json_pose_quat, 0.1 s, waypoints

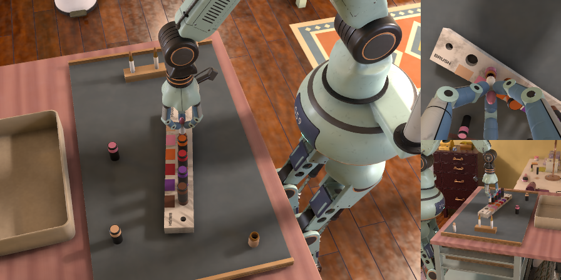R 434 0 109, -1 0 -100, 17 99 0, 8, tips 0 -11 146, 10 6 146, -11 7 146. Base. Camera 596 783 1073, -18 -58 -79, -96 27 2
{"arm": {"position": [0.434, 0.000, 0.109], "rotation": [0.003, -0.084, -0.996, 0.000], "gripper": 0.008, "thumb": [0.000, -0.011, 0.146], "index": [0.010, 0.006, 0.146], "middle": [-0.011, 0.007, 0.146]}, "base": [0.000, 0.000, 0.000]}

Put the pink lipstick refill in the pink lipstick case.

{"arm": {"position": [0.434, 0.000, 0.097], "gripper": 0.024, "thumb": [0.000, 0.014, 0.129], "index": [-0.021, -0.012, 0.119], "middle": [0.020, -0.011, 0.120]}, "base": [0.000, 0.000, 0.001]}
